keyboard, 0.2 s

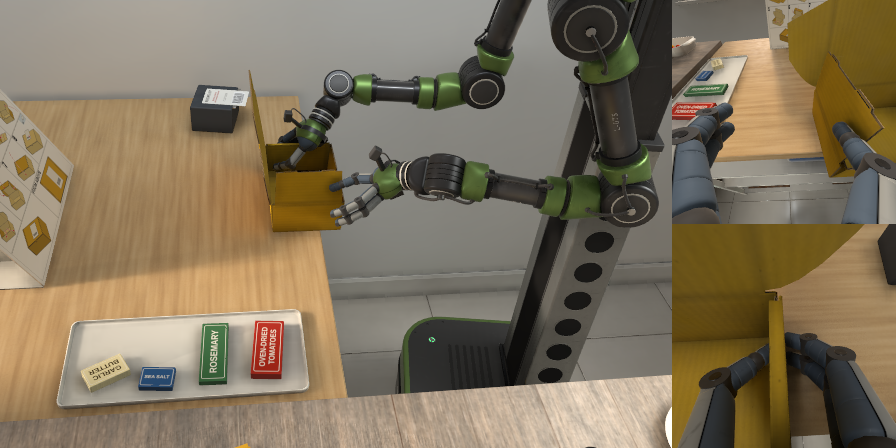R -92 1069 1514, -69 73 -5, -14 -7 99, 4, tips 0 -15 143, 12 6 145, -12 5 145. L 52 955 1220, -89 43 -12, -6 16 99, 110, tips 0 64 145, 12 -63 147, -12 -63 146. Base. Camera 1096, 3 64 77, 100 -5 0

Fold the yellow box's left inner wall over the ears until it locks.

R> x4 L> d8 f11 s32 q3 l1
